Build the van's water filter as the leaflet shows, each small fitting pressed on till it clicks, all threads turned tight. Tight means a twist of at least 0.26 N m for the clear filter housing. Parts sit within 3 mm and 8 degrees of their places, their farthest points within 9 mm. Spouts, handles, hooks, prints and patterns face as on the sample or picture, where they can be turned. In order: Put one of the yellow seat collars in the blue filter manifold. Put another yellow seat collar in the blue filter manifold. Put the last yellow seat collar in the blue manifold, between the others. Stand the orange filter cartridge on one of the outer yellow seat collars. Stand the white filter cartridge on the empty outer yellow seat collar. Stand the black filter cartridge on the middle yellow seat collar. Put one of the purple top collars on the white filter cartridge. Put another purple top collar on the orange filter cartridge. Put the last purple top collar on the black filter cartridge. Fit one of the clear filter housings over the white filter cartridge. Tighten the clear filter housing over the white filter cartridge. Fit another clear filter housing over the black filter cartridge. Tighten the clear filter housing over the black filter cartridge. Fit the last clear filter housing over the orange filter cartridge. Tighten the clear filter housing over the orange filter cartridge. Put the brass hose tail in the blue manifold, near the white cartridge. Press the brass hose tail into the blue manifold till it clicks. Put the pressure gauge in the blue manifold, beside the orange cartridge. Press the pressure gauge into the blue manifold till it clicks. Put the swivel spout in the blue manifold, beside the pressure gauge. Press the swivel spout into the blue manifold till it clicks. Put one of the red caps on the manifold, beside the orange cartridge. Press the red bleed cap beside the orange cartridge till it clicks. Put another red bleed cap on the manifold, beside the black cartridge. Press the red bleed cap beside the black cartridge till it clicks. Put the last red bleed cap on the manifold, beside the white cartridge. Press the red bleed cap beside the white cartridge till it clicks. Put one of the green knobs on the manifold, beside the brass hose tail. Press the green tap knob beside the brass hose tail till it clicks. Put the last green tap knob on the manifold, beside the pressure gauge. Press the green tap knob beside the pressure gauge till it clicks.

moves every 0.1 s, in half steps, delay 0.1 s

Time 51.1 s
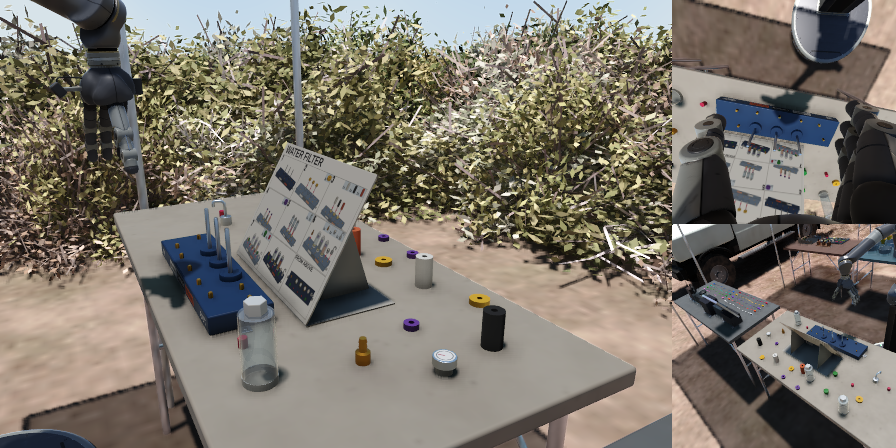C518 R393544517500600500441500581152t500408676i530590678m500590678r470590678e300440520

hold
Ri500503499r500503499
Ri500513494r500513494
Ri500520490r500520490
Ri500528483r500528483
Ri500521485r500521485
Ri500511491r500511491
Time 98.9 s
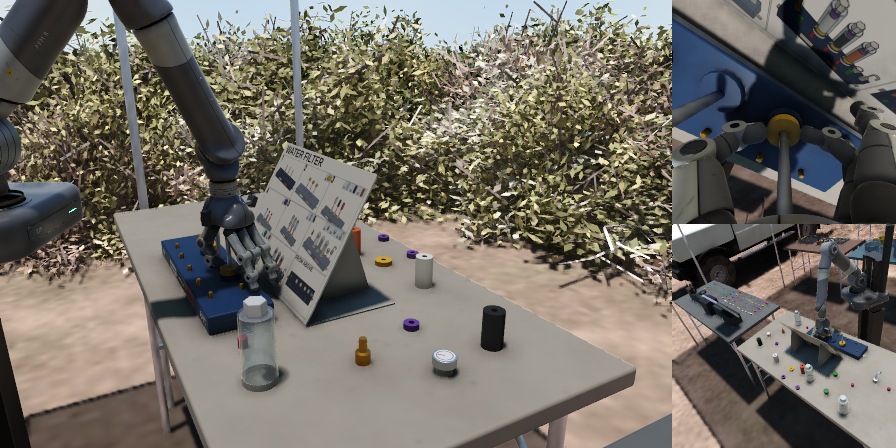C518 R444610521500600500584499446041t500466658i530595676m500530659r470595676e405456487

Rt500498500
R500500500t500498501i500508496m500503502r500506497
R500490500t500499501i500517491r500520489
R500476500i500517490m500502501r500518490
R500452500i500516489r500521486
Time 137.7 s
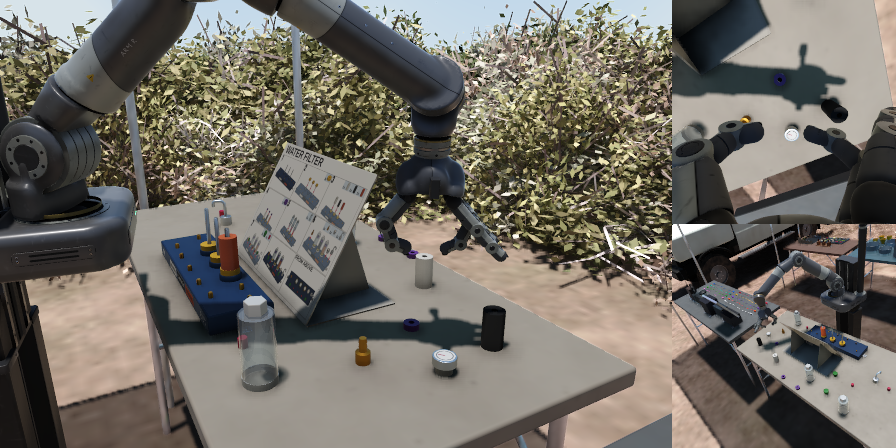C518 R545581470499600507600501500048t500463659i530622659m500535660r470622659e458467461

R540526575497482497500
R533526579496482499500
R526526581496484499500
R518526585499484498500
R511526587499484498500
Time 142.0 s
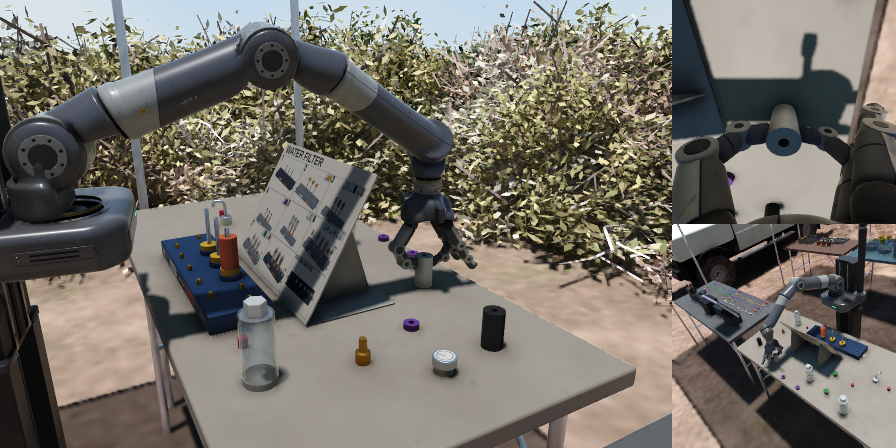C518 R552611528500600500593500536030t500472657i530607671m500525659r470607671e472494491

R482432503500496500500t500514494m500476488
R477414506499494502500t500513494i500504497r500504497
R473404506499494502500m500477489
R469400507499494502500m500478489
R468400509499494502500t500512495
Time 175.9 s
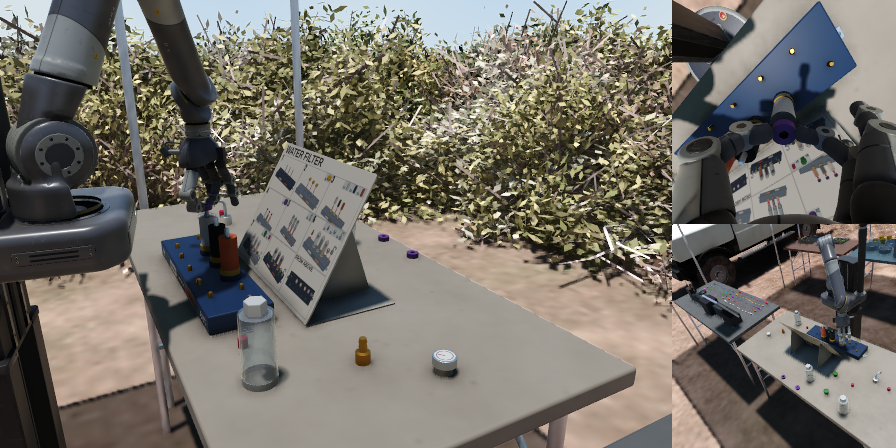C518 R423586560500600500530500595024t500475657i530595676m500522659r470594676e414443495

R500516500
hold
hold
hold
R500500500
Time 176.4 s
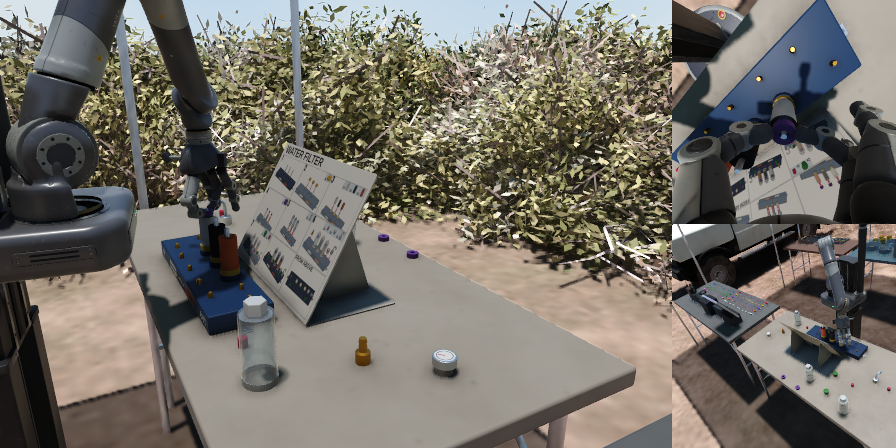C518 R423588560500600500530500595024t500475657i530595676m500522659r470594676e415444496

Rt500505498m500492496
Rt500502500m500497499
R500502500t500499500m500501500
Rt500498500m500502500
Rt500496500m500503500
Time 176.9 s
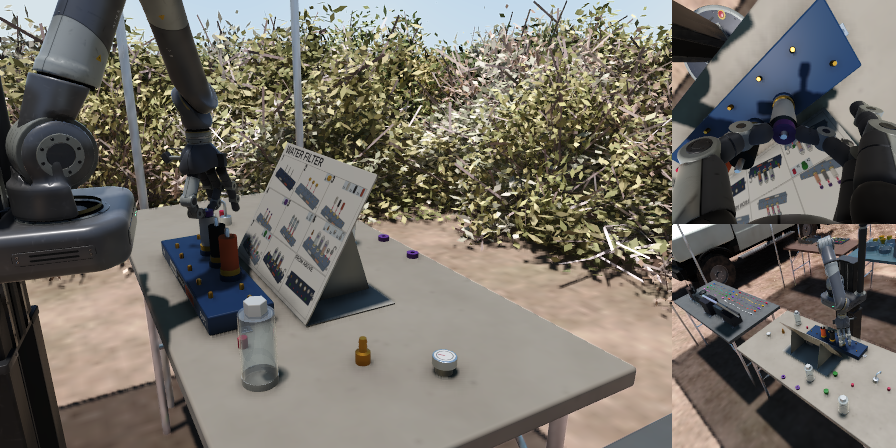C518 R423589560500600500530500595027t500474658i530595676m500524660r470594676e415444496

Rt500495500m500504500
Ri500515492m500504500r500514493
Ri500520489r500520489
Ri500519488
R500498500t500498500i500515489m500502500r500514490
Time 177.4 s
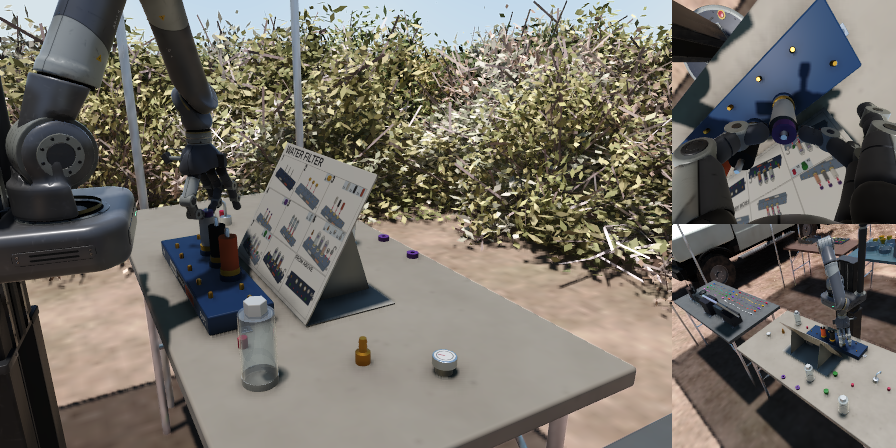C518 R424589560500600500530500595036t500469657i530610668m500529660r470609668e415444496

R500486500i500511491r500511492
R500472500i500508494r500509493
R499452498r500506495
R501432498i500502498
R500414500
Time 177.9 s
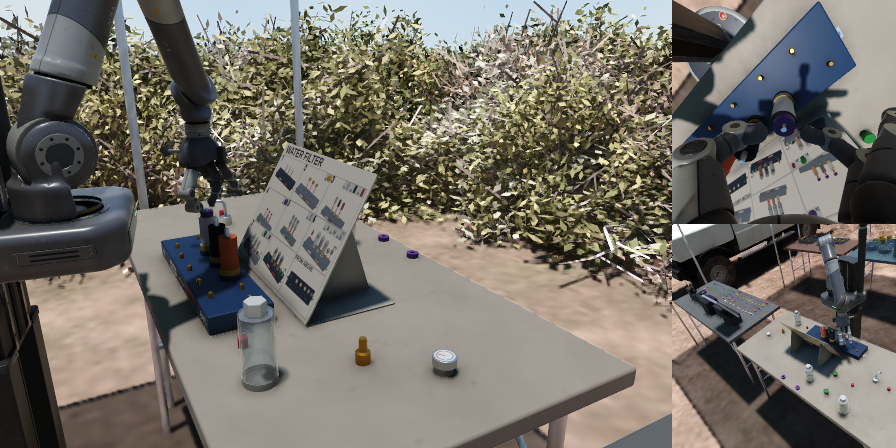C518 R423581560500600500530499595039t500468657i530624657m500530660r470623658e409441490

R500402500
R500396500
R500398500
R500408500
R500424500
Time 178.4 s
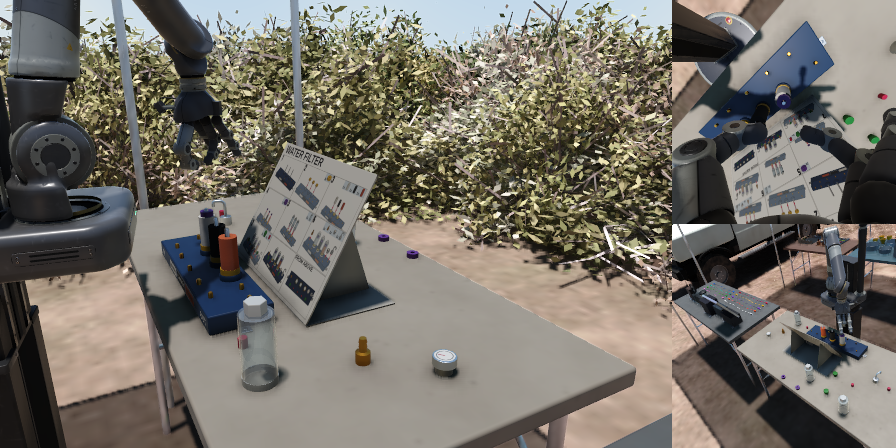C518 R423554560501600501530499595040t500468657i530625657m500530660r470624657e392436477

R502446501
R502466501
R502484501
hold
hold
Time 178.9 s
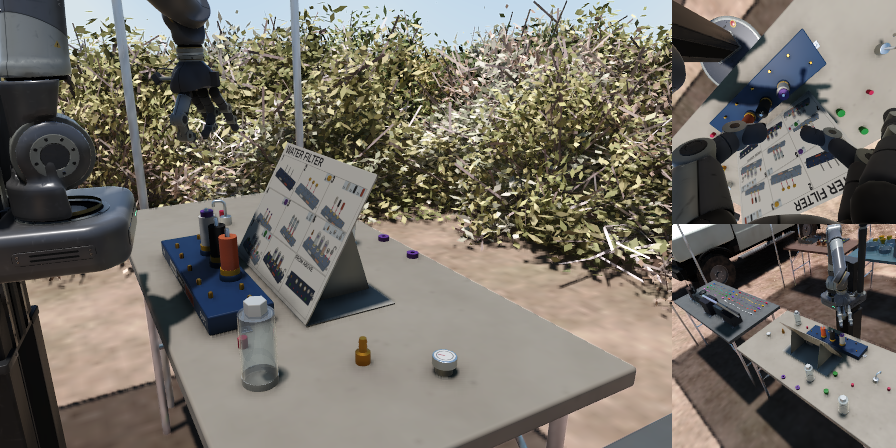C518 R423543560500600500530499595040t500468657i530625657m500530660r470624657e389436475

hold
hold
B501500497
B503500489
B507500476
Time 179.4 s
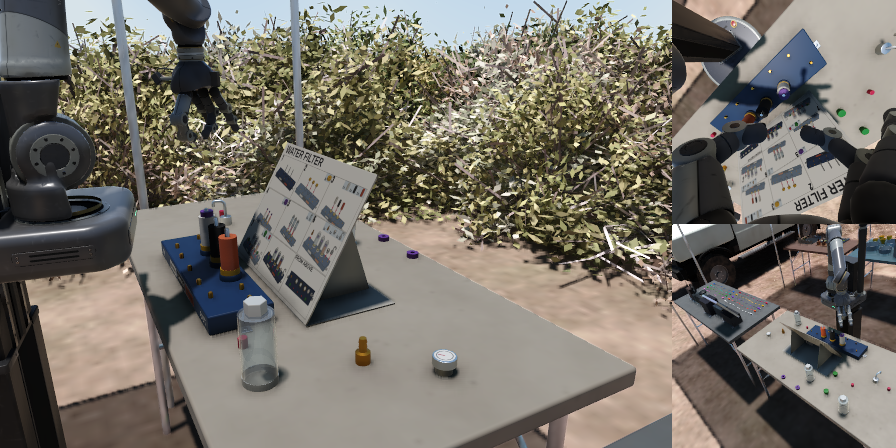C518 R424543560500600500531500595040t500468657i530625657m500530660r470624657e390436475

R502500499 B511500464
B514499453
R502500499 B517499444
R502500498 B519499437
B521499431
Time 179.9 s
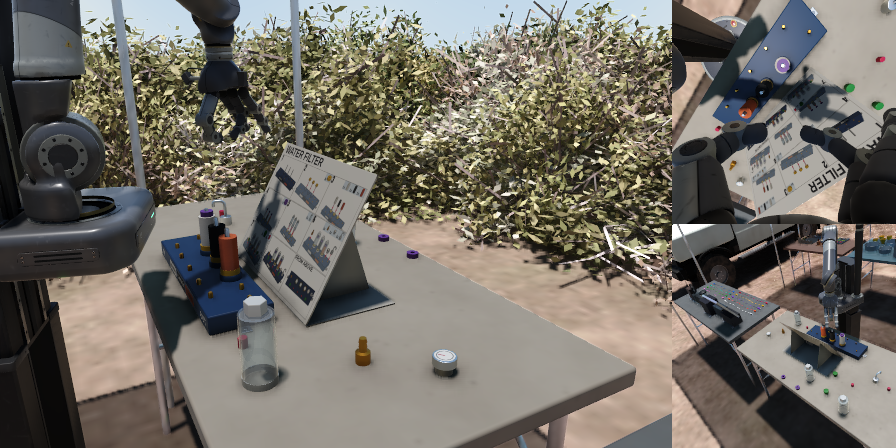C518 R447543551500600500546500589040t500468657i530625657m500530660r470624657e400436473

B522498426
B522498424
B522498426
B522498429
B521499433
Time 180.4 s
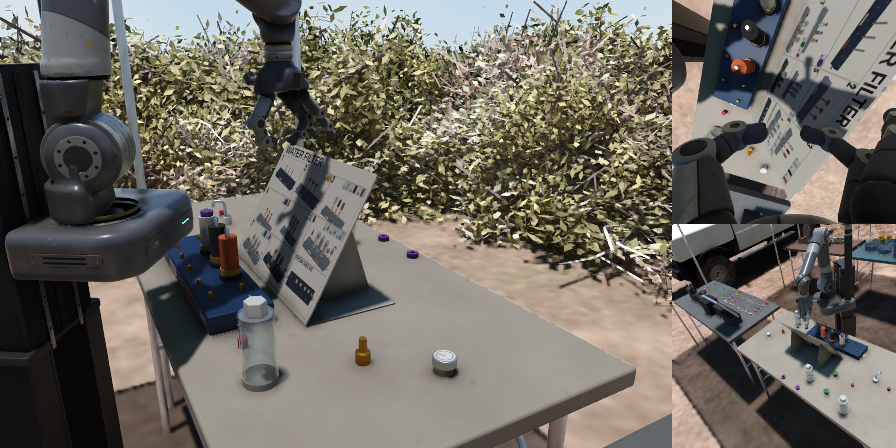C518 R481543528500600500569500572040t500468657i530625657m500530660r470624657e414436467

B519499440
B516499446
B513499455
B510499466
B507499478
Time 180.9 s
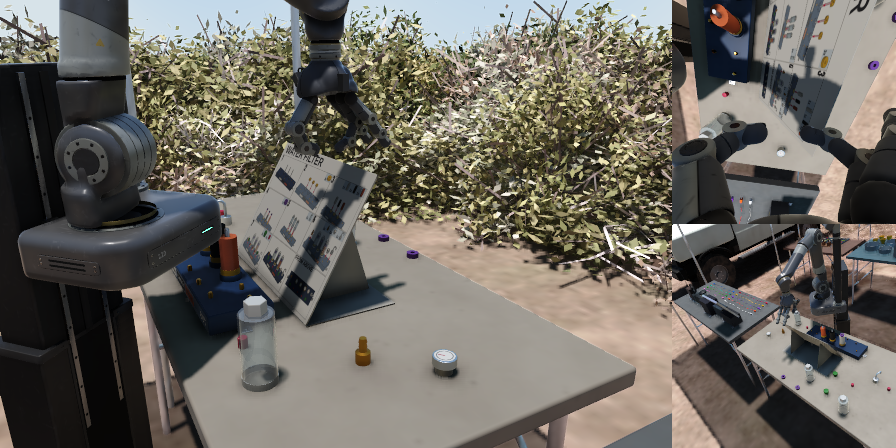C518 R502543505500600500583500556040t500468657i530625657m500530660r470624657e422436460

B503500490
R497498503
hold
hold
hold
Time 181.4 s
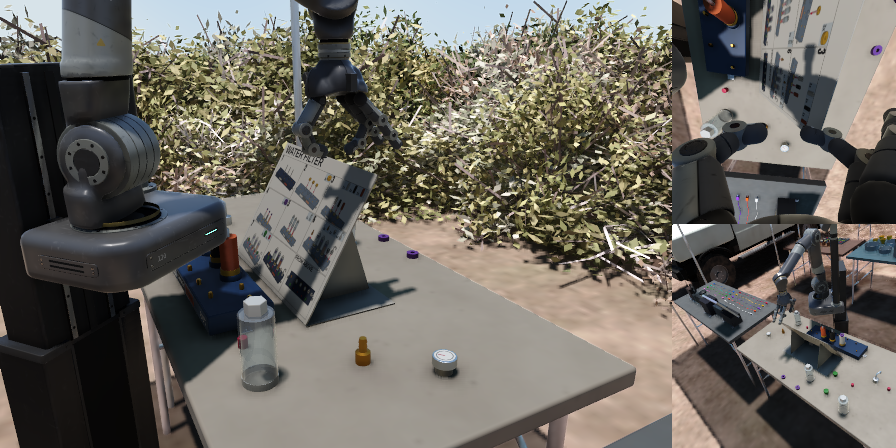C518 R504543502500600500584500554040t500468657i530625657m500530660r470624657e423436460

hold
hold
R506494508
R516488522
R527486538500498500500
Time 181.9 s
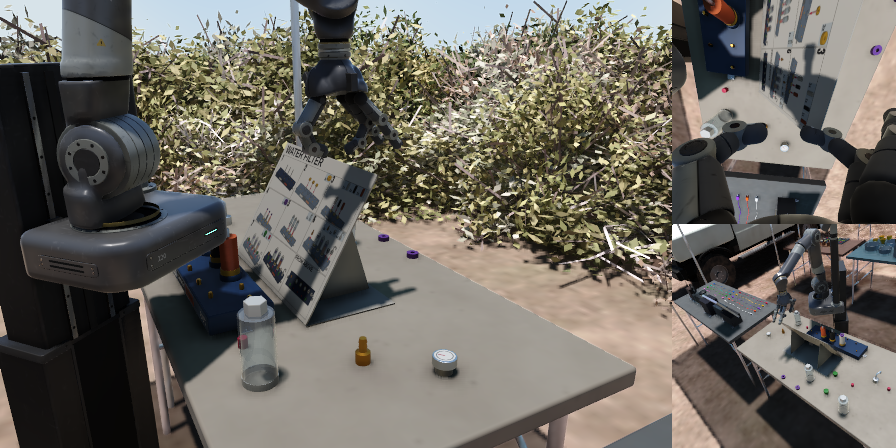C518 R505542504500600500584500554040t500467657i530625657m500530660r470624657e425436459

R536488554500496500500
R548498571500494500500
R554508581
R558522584500496500500
R557532582502494499500
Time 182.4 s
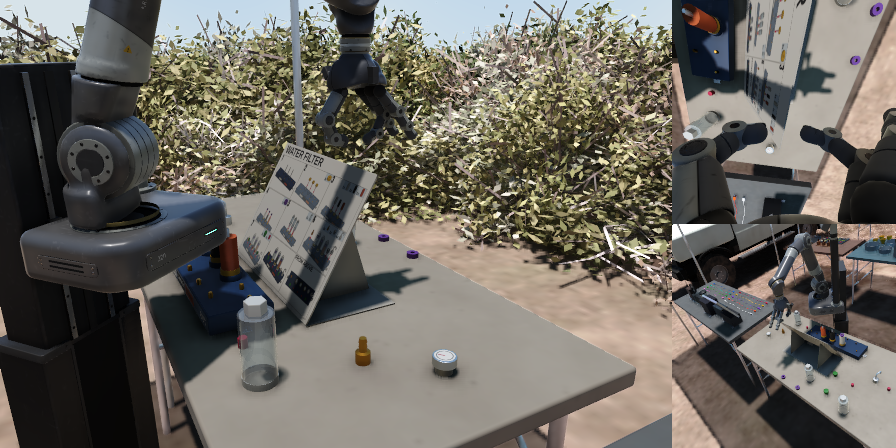C518 R517541521499600500582501557040t500468657i530625657m500530660r470624657e450442461

R554542579501494497500
R550550576501496497500
R548562571502496499500
R546570565501496497500
R544574562501496497500
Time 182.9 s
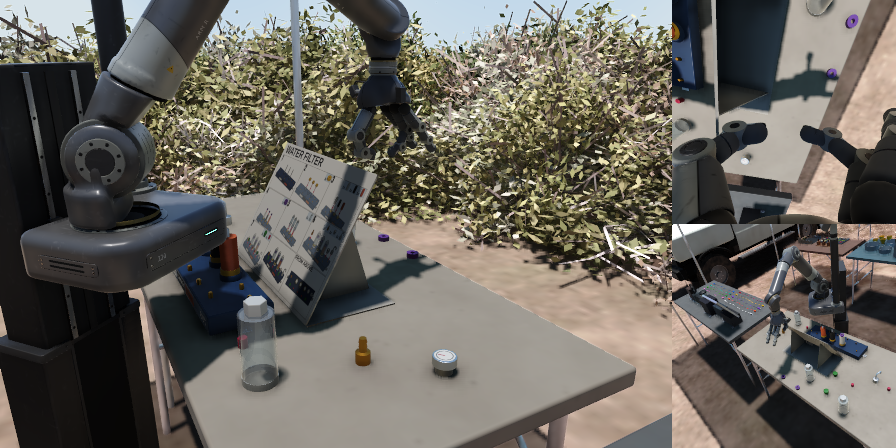C518 R531555543499600499580501560040t500468657i530625657m500530660r470624657e473456473

R542576562501496497500
R542578562503496497500
R543578560504496498500
R543576560502496499500
R543578560501496497500
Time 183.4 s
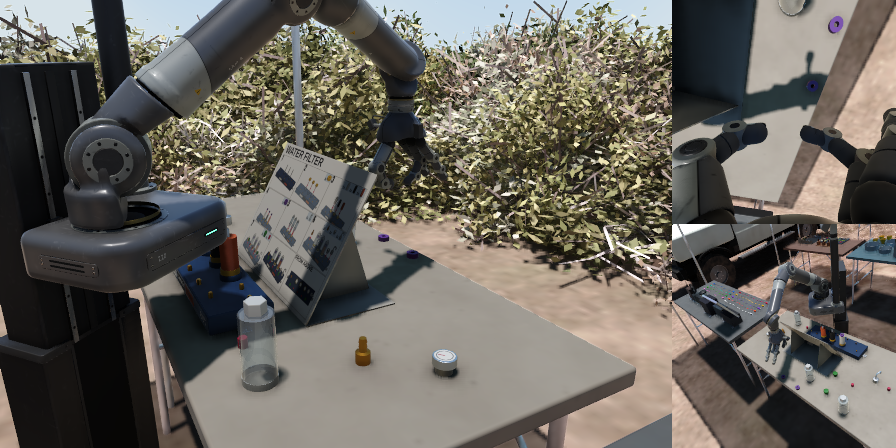C518 R543577560499600499578501563040t500467657i530625657m500530660r470624657e488477488

R537580556501496497500
R532584545501496497500
R525590533
R518596521
R508590509
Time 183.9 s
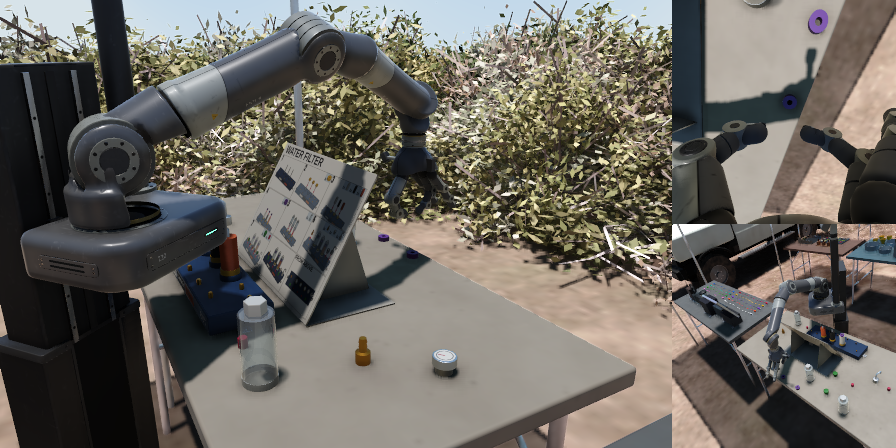C518 R552601572499600499576501565040t500468657i530625657m500530660r470624657e494500501

R503578501
R501554497e512528493
R501534497e508518494
R502516499
R500504500502498499500
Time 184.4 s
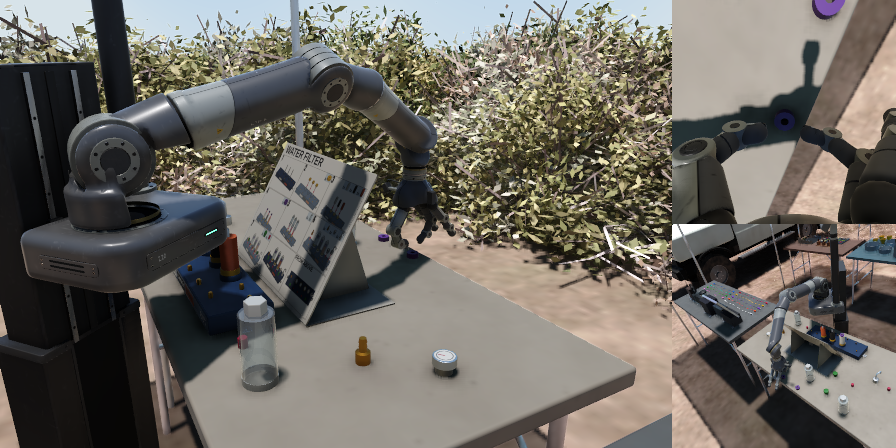C518 R552617573500600499576501565040t500467657i530625657m500530660r470624657e496508503

hold
hold
hold
hold
R498510501
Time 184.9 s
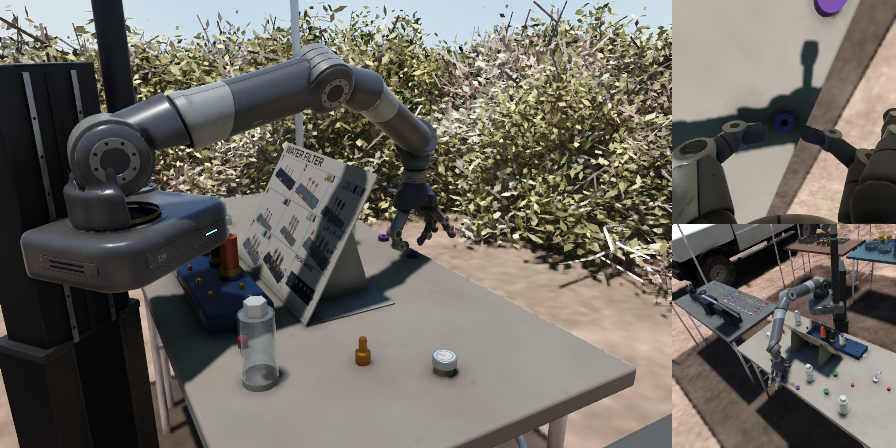C518 R552617573500600500576500566040t500467657i530625657m500530660r470624657e497507502

R498522501
R500526500
R500524500
R500518500
R500512500
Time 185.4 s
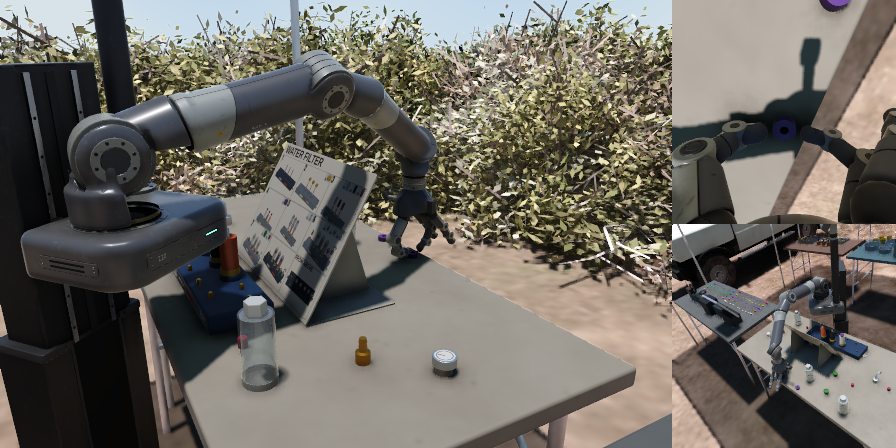C518 R552623573500600500575500566040t500467657i530625657m500530660r470624657e497511503

hold
R499502498
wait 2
Rt500509501m500492501
R500504500t500512501m500489501
Rt500511500m500489500
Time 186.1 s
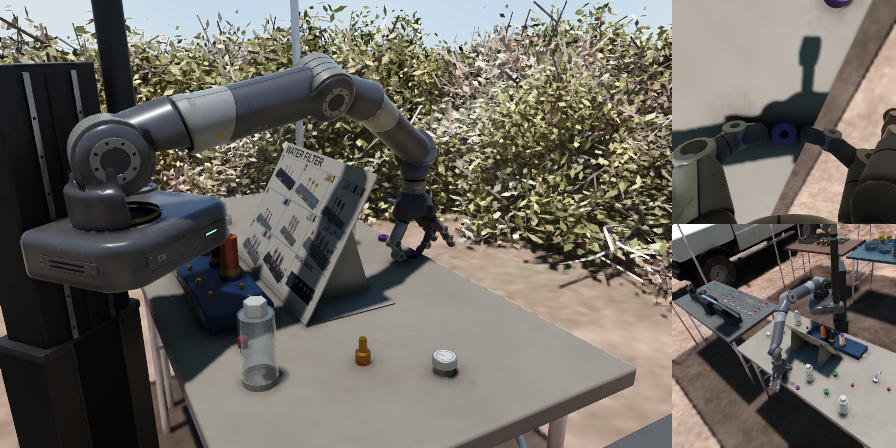C518 R552624573500600500576500566032t500471658i530625657m500527660r470624657e497512503

Rt500501499i500498502m500498499r500499501
R499506498t500501497i500494505m500494496r500495505
Rt500503497i500493506m500491495r500493506
Ri500492506r500492506
R499500498t500506498i500492506m500490496r500492506
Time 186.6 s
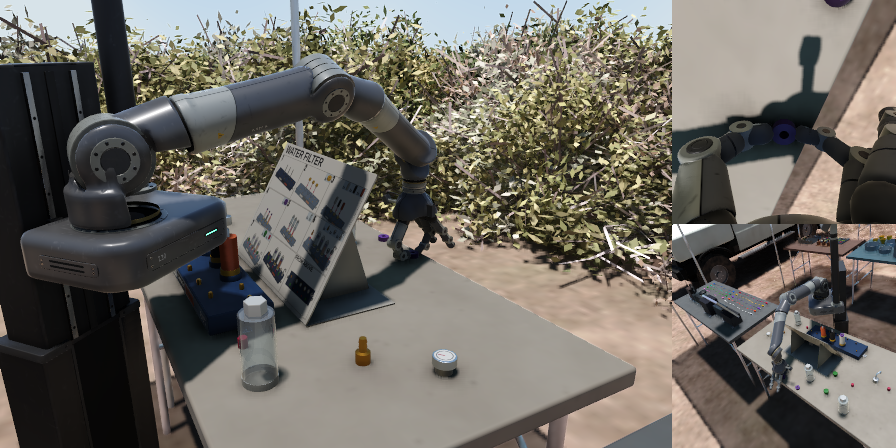C518 R552624573500600500576500566024t500475656i530619662m500523659r470619662e497512503

R500488500i500492506r500492506
R500472500i500492505r500492505
R500446500t500506498i500492505r500492505
R500426500i500492505m500490496r500492505
R500410500i500492505r500492505
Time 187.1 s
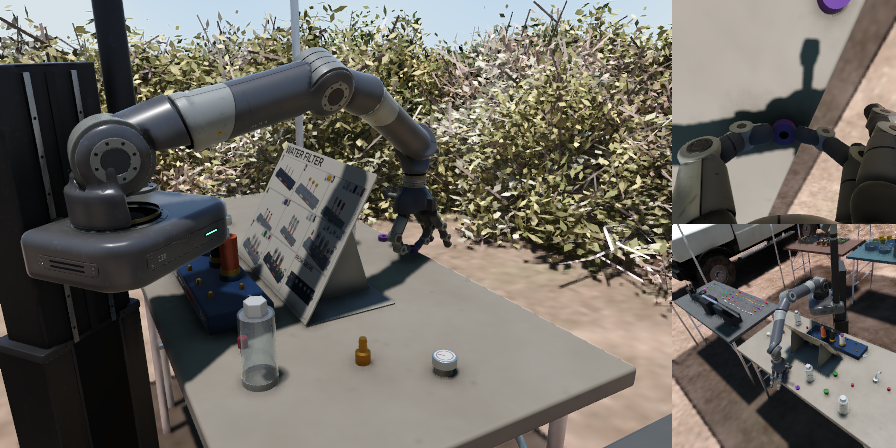C518 R552616573500600500576500566024t500475657i530607670m500522659r470607670e496505502

R500400500i500492504r500492505
R500394500i500493503r500494503
R497394499i500494503
R498394501e485460491
R500394500r500498501
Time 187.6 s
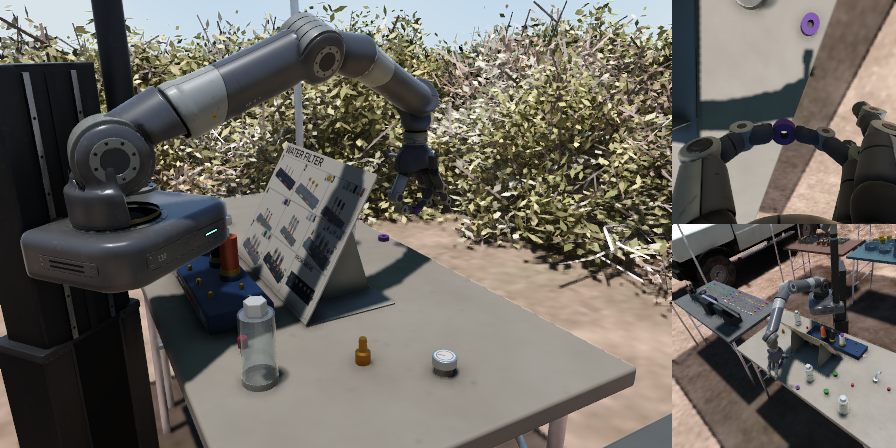C518 R552588573501600500575499566024t500475657i530596676m500522659r470597676e491491499

R501396497
R498396501
R498394501
R500398500
R501410497
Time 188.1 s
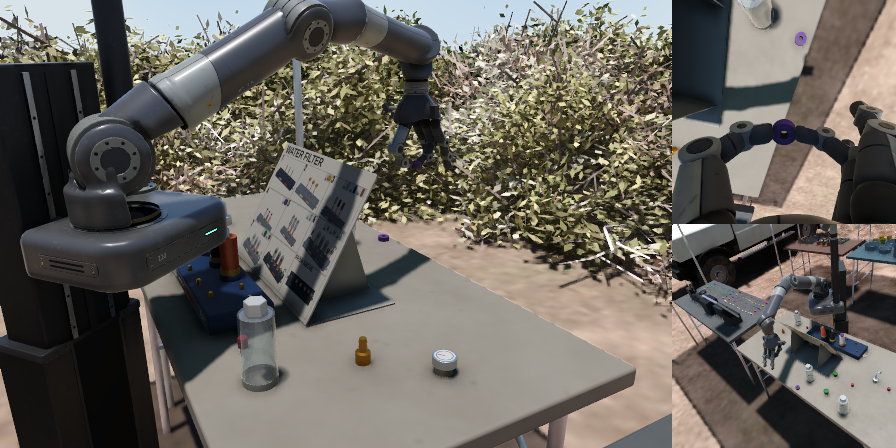C518 R552558573501600501576499566024t500475657i530595677m500522659r470596676e486483499

R500422500
R500444500
R500466500
R500486500
hold
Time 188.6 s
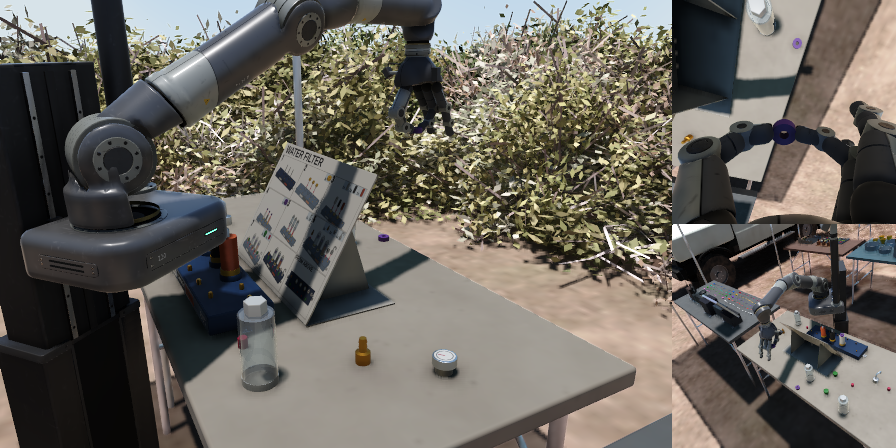C518 R552542573500600500575499566024t500475657i530595677m500522659r470596676e484482502

R499500498
hold
hold
B496500499
B489500498
B481500497
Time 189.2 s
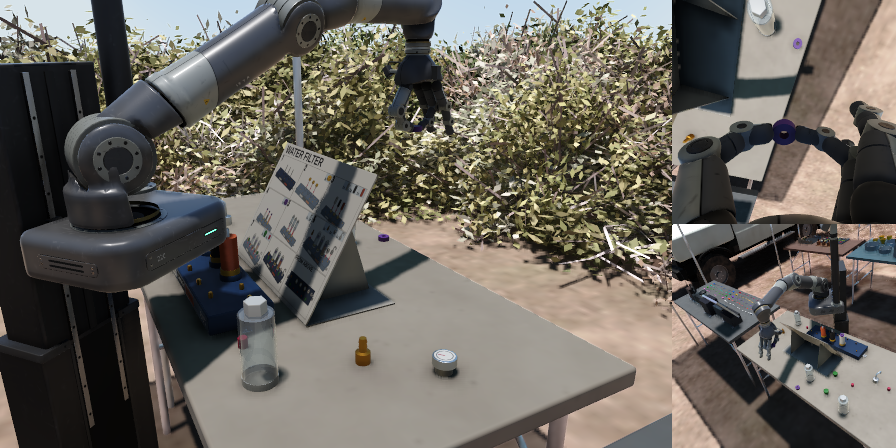C518 R551542574500600500576500565024t500475657i530595677m500522659r470596676e482482503

B473500495
B466500494
B459500492
B453500491
B448501490
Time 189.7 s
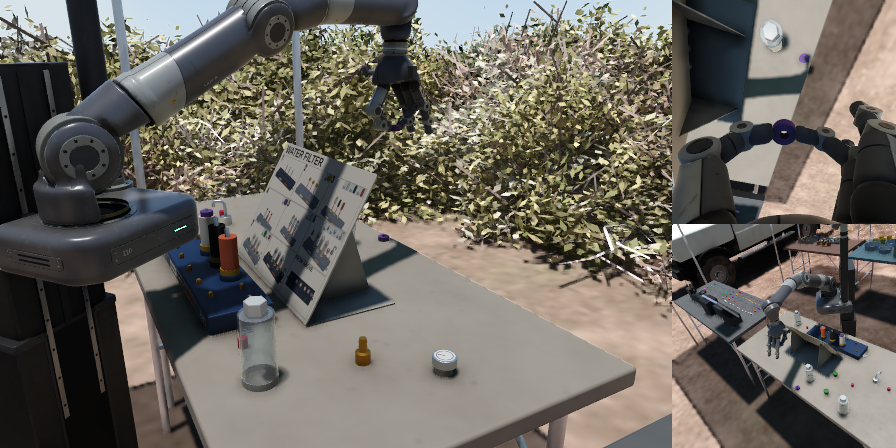C518 R535542578500600500577500564024t500475657i530595677m500522659r470596676e465482509

B443501489
B438501490
B435501490
B433501489
B431501489
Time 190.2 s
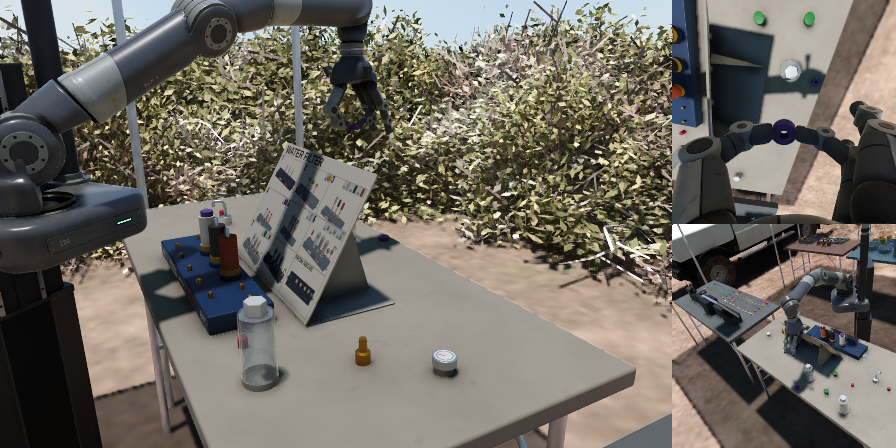C518 R508542587500600500580500560024t500475657i530595677m500522659r470596676e435482521

B430501489
B430501488
B432501488
B434501489
B436500490
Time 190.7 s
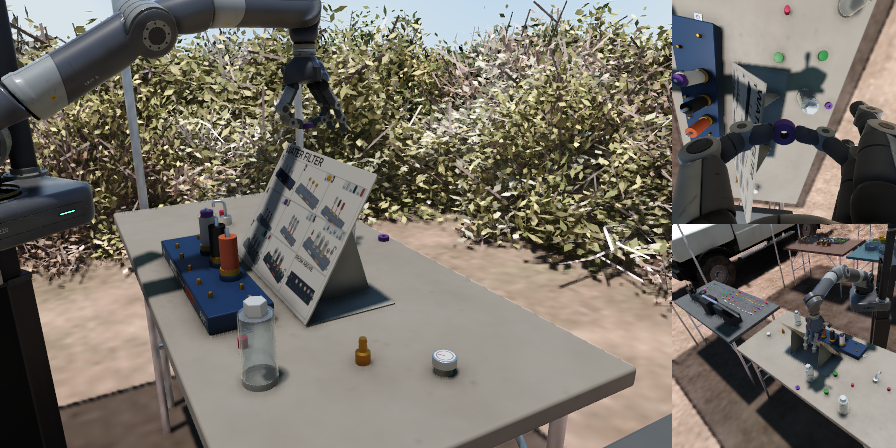C518 R480542597500600500583500556024t500475657i530595677m500522659r470596676e403482535

B440500490
B444500489
B449501490
B455500491
B462500494
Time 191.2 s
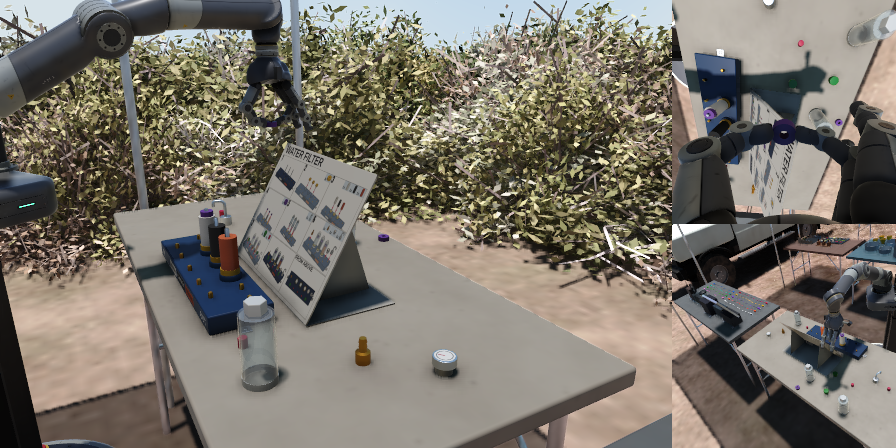C518 R457542607500600500585500553024t500475657i530595677m500522659r470596676e379482547

B469500495
B476500495
B484500497
B492500498
hold
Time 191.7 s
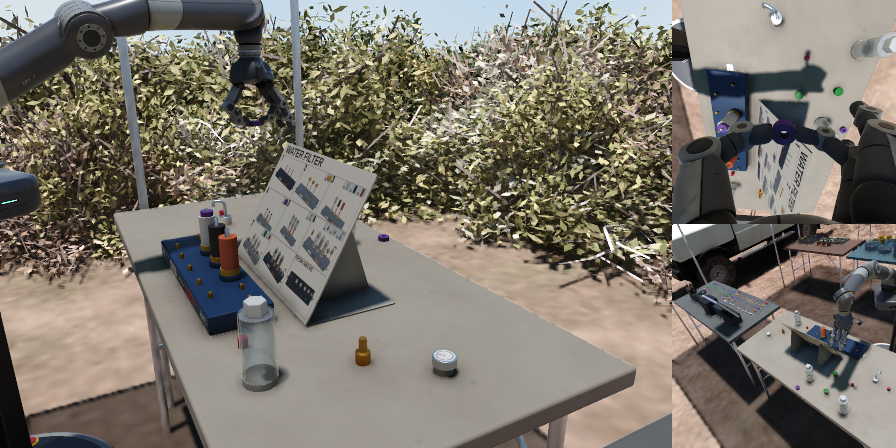C518 R448542611500600500585500552024t500475657i530595677m500522659r470596676e369482552

hold
hold
hold
R498494489500502500500
R499488477500504500500
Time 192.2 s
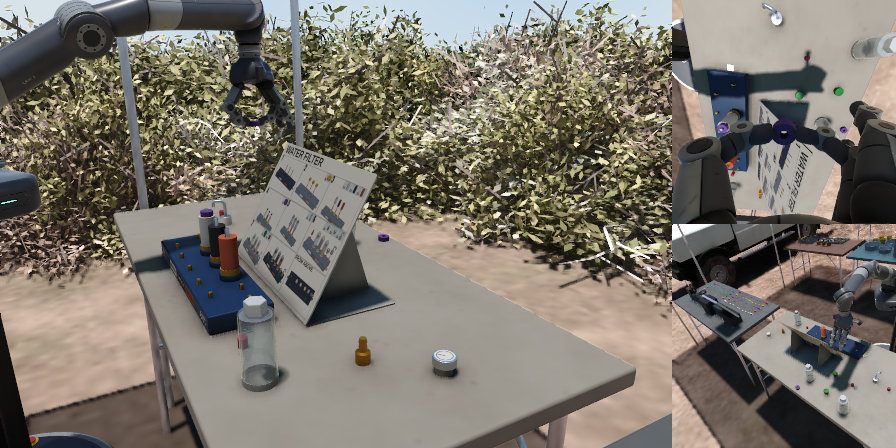C518 R449541610500600500586500552024t500475657i530595677m500522659r470596676e369481551

R497484459500508500500
R495484444500510500500
R495490427500514500500
R496502417500516500500
R494514413500516500500
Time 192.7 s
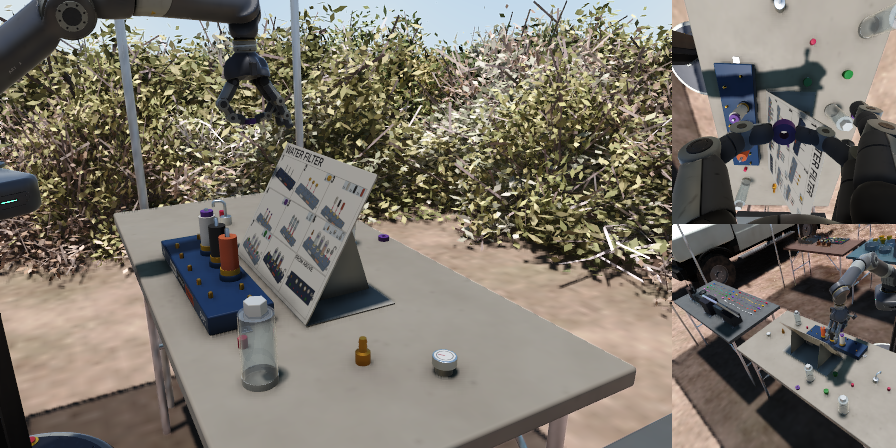C518 R448539593501600500591499542024t500475657i530595677m500522659r470596676e365470538

R494522413501516502500
R495528415501516502500
R495534415500516500500
R496538417498516501500
R495542418498516501500
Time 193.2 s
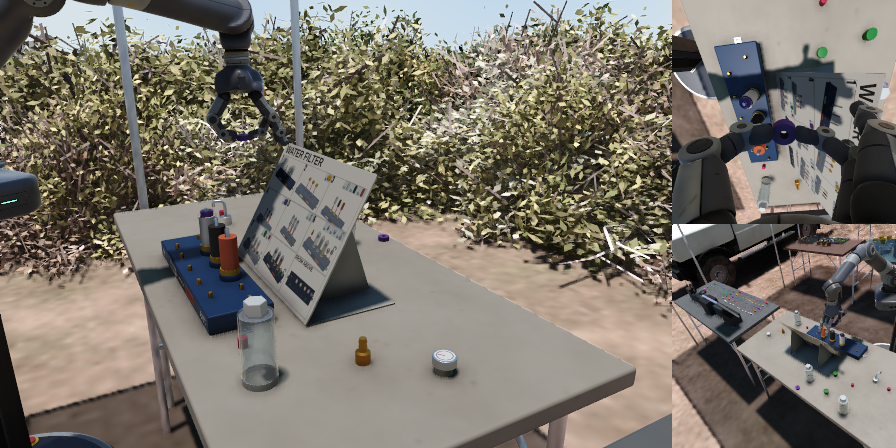C518 R446548570500600500596500527024t500475657i530595677m500522659r470596676e360462524

R496548419500514500500
R495550422500514500500
R495552422500514500500
R495552422500514500500
R495552422500514500500
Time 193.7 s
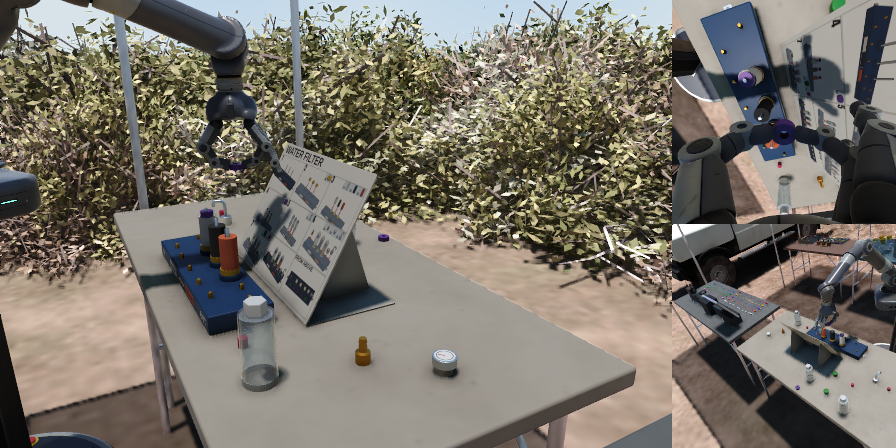C518 R445562548500600500599500513024t500475657i530595677m500522659r470596676e358459514

R496552424500514500500e502504463
R496552424500516500500
R496552424500514500500
R496548431500512500500
R496540443499512498500
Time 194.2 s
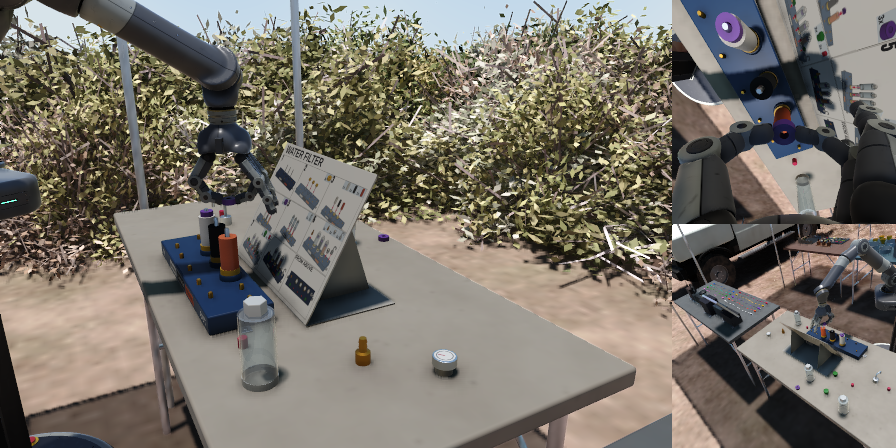C518 R444576527500600501600500500024t500475657i530595677m500522659r470596676e359461505

R497526459499508498500
R498516475500504500500
R499508487
hold
hold
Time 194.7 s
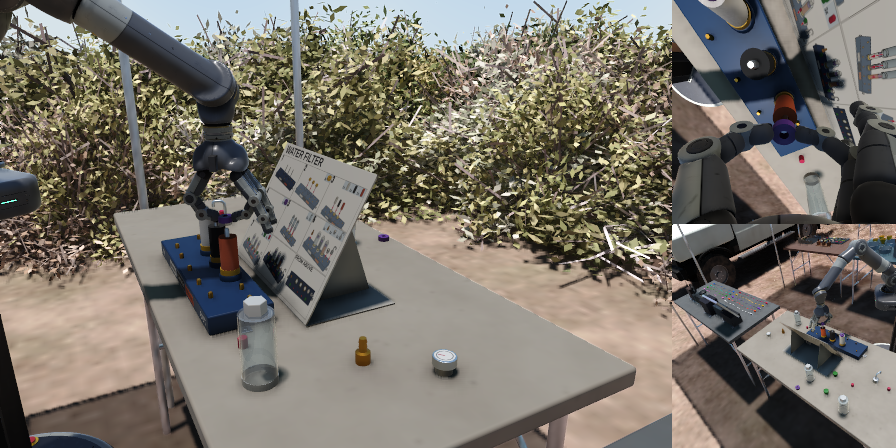C518 R444581521500600500600500496024t500475657i530595677m500522659r470596676e360462503

hold
R501508502
R501518502
R501520502
R498516501
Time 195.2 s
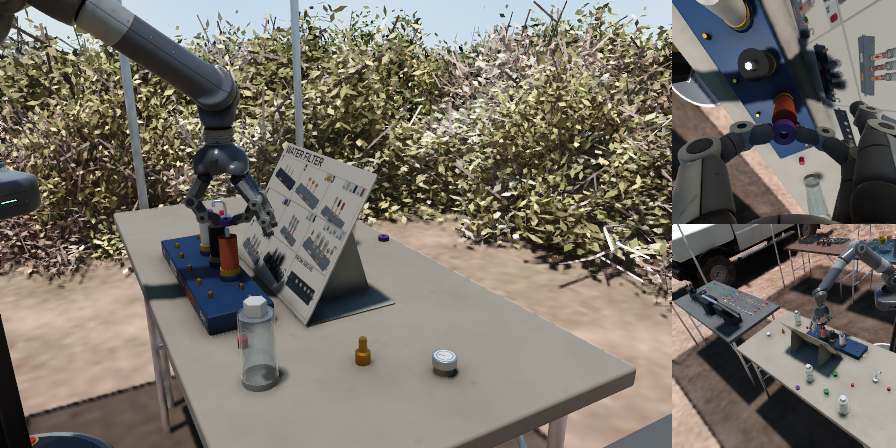C518 R444584521500600500600500496024t500475657i530595677m500522659r470596676e361463503

R497514499
R500516500
R500518500
R500516500
R498508501
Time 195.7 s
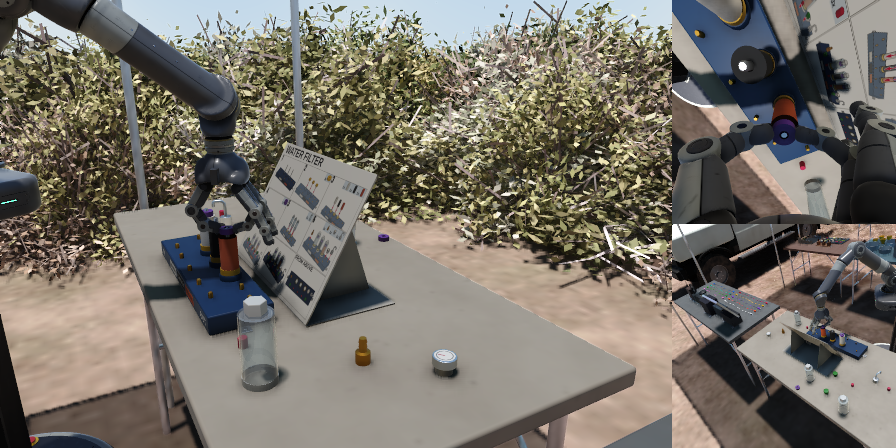C518 R444588521500600500600500496024t500476657i530595677m500522659r470596676e363465502

hold
R500500500
hold
Rt500504498m500492497
Rt500502499m500497499
R500502500t500499500m500501500
Rt500498500m500502500
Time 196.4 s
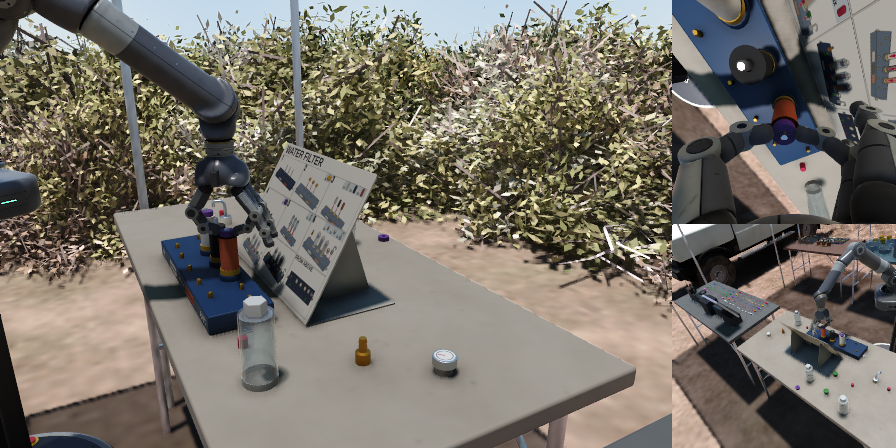C518 R444589521500600500600500496025t500475657i530595677m500524659r470596676e363465502

Rt500496500m500503500
Rt500495500m500504499
R500498500
Ri500515492m500502500r500514492
Rt500498501i500519489m500501501r500517490
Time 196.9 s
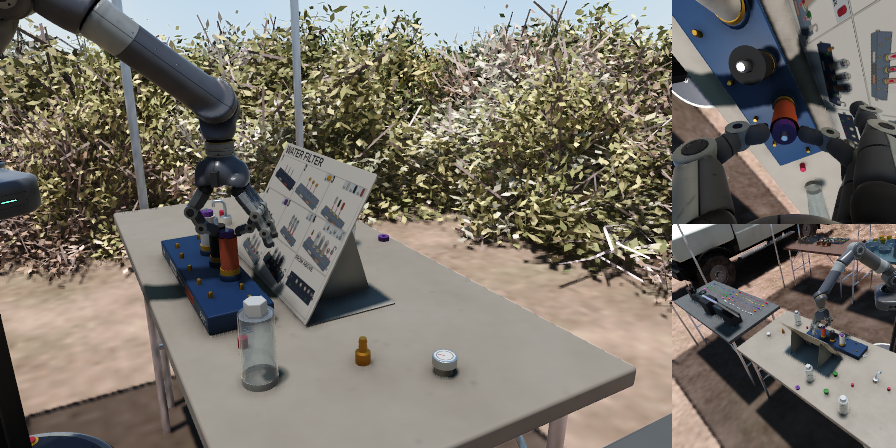C518 R444589521500600500600500496035t500470657i530598675m500528659r470598675e363465503

R500498500t500497501i500519489m500503501r500516490
R500488500i500516489r500516489
R500472500i500511491r500513490
R497450499i500507494
R497430499i500504496r500503497
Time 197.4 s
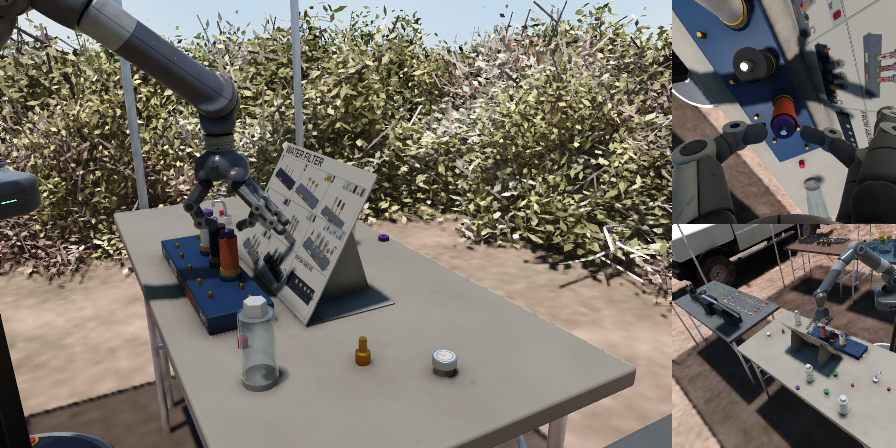C518 R444583521500600500600500496040t500468658i530622659m500531660r470621661e361463503

R500410500r500505496
R500400500r500505496
R500396500i500501499r500504496
R500398500r500501499
R500408500r500502498
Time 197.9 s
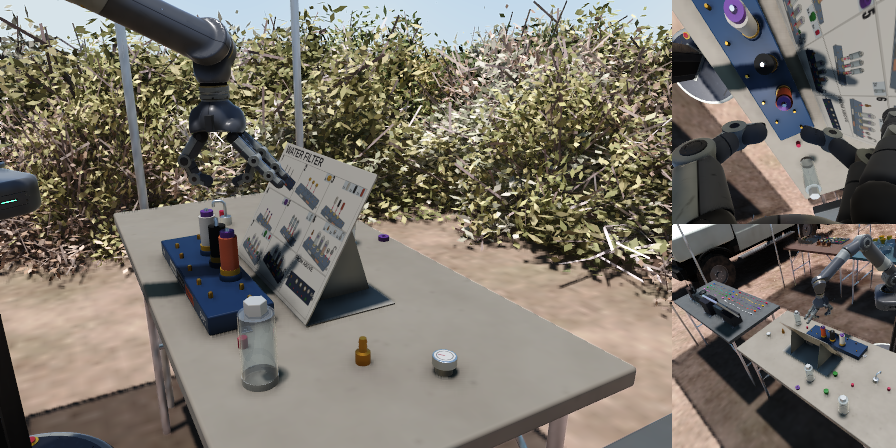C518 R444556521501600500600499496040t500467658i530624657m500531660r470622659e351454505

R500422500
R500444500
R500466500
R500486500
hold
